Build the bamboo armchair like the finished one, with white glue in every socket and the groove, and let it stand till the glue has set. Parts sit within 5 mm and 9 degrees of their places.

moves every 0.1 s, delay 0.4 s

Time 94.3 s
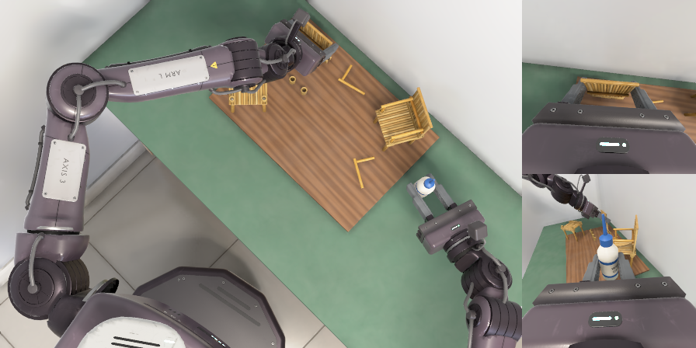C579 R576796305457528586589500545031e581772171 L529811386549565558576500435079e424742328

L456480479498471501500e515488497
L459484478499471502500e523481494
L467489481499476501500e523476491
L476495486499483501500e519476490
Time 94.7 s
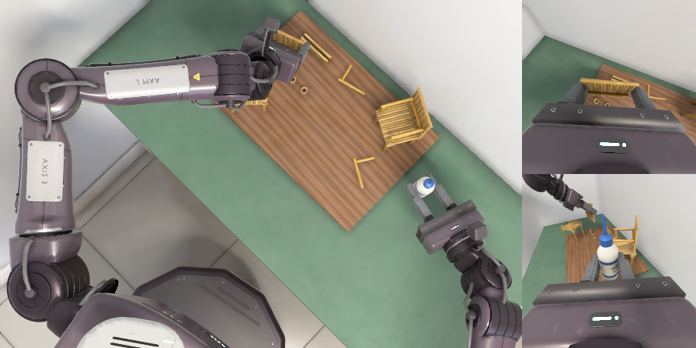C579 R576796305457528586589500545031e581772171 L507799377523567571595499470079e418735327

L485506492499490501500e516483492
L493513497e512491495
L497511499e507497498
hold
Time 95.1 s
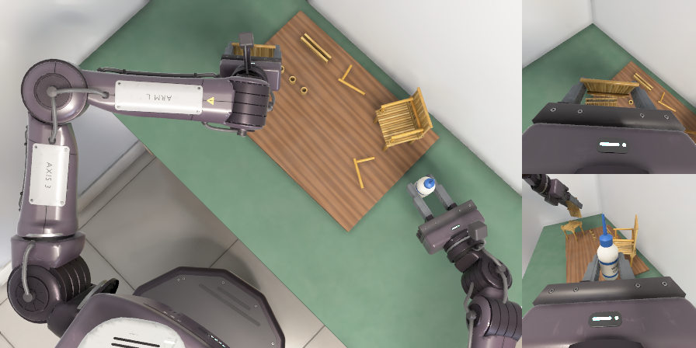C579 R576796305457528586589500545031e581772171 L496795370502568574600500498079e425725324

hold
R498499499
hold
L499503500
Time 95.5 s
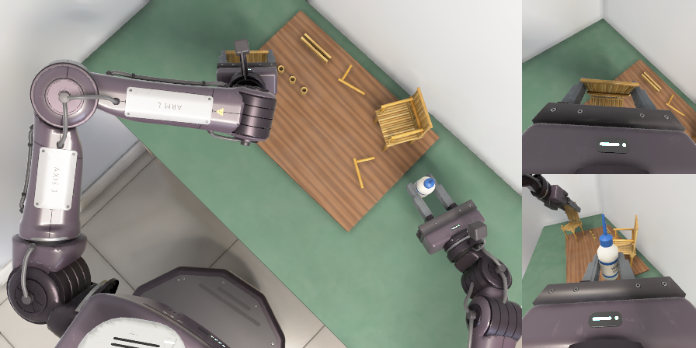C579 R576796305457528586589500545031e581772171 L494799369499568573600500502079e428723322

L499507500e505500499
L499508500e507497497
L499506499e506496497
hold
hold
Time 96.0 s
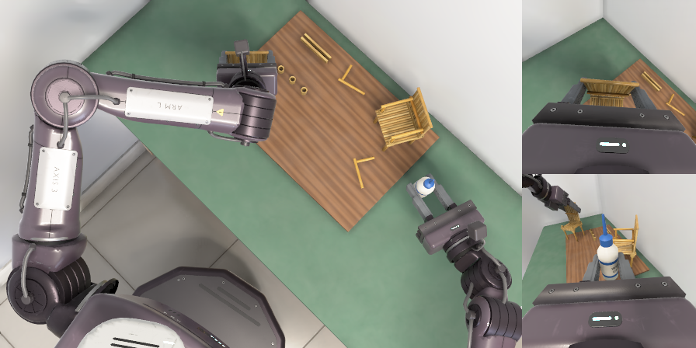C579 R576796305457528586589500545031e581772171 L494801369499568573600500502079e428723322

L498500500
hold
hold
hold
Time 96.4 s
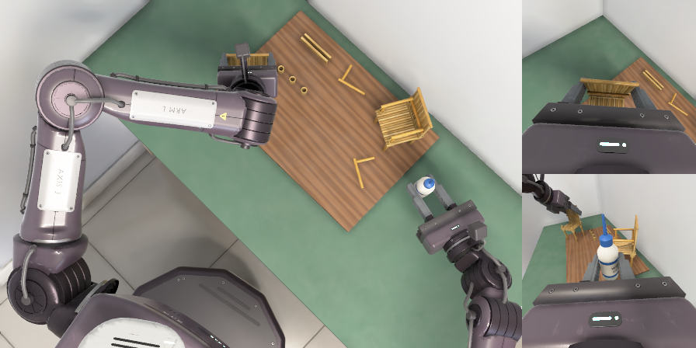C579 R576796305457528586589500545031e581772171 L494802369499568573600500501079e430721321

hold
L498501500
hold
hold
L498501500500500500521
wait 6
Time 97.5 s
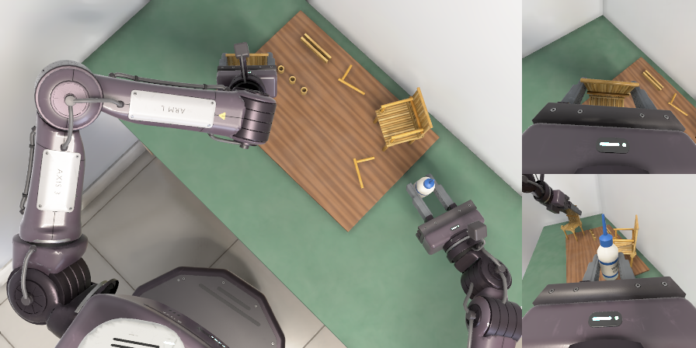C579 R576796305457528586589500545031e581772171 L494802369499568573600500501079e429721321

hold
hold
hold
L499491491e505488493
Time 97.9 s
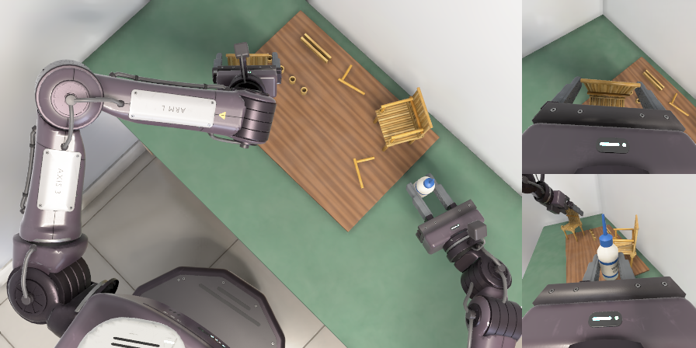C579 R576796305457528586589500545031e581772171 L494803369499568573600500501100e429722321

L500482482e508476486
L500480479e508475484
L498484482e507479486
L498491490e505489492
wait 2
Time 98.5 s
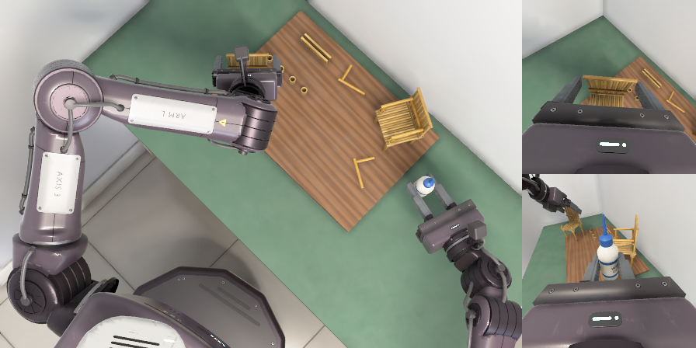C579 R576796305457528586589500545031e581772171 L494798365499568573600500501100e431713316

hold
L510498495500503499460
L523497490500506499460
L536497487500509500460
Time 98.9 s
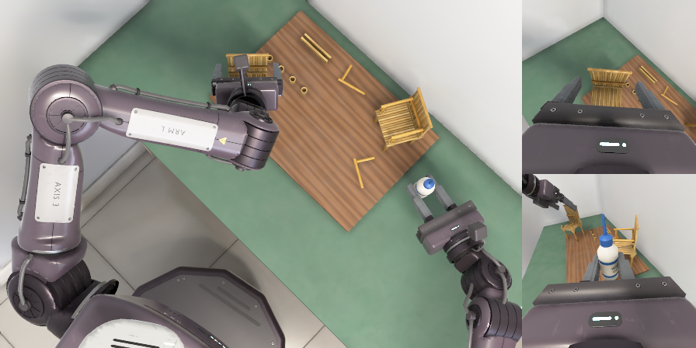C579 R576796305457528586589500545031e581772171 L494795361499568573600500501100e432710314

L546498485500512500500
L551504489500514500500e528506493
L552512496500515500460
L549521504500515500460
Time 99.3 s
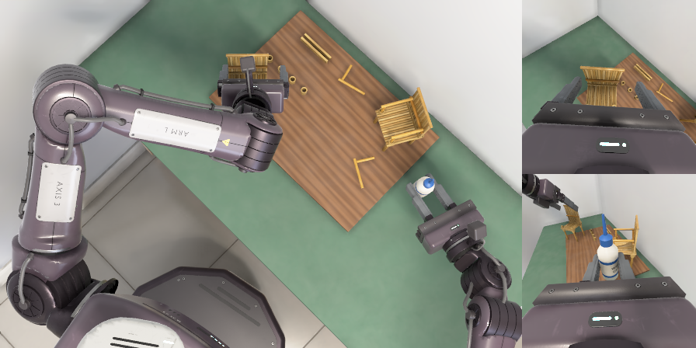C579 R576796305457528586589500545031e581772171 L504794358505568573600500493100e437710313

L543529510500515499460
L536536514500515499460e511533512
L529540516500515499460e505541517
L523541519500513499470e502543516
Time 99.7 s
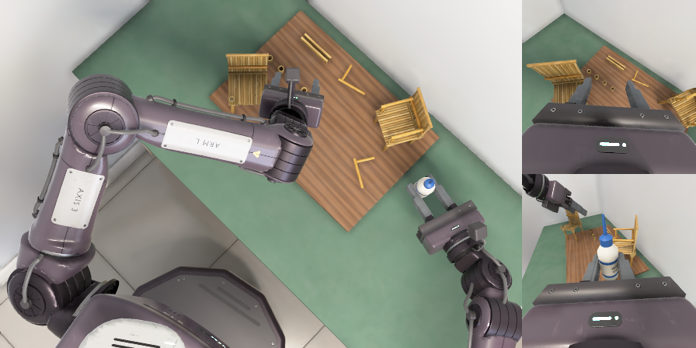C579 R576796305457528586589500545031e581772171 L527799355520569570596501472060e449715311

L519537519500511499500e502542513
L514527516e504532506
L507517513501502499500
L503507507
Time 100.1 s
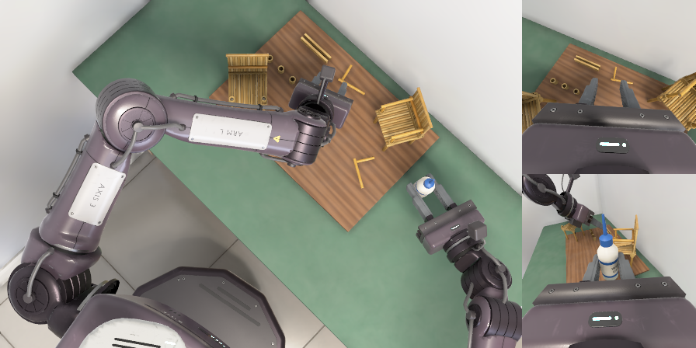C579 R576796305457528586589500545031e581772171 L542817362534569564588500452020e452731317

L499502502
L497500500500500500500
hold
hold
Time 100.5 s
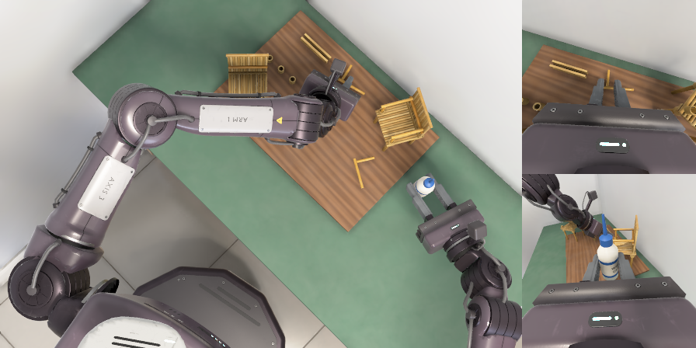C579 R576796305457528586589500545031e581772171 L546825368538568562585500448018e454740318

L499499500
hold
hold
hold
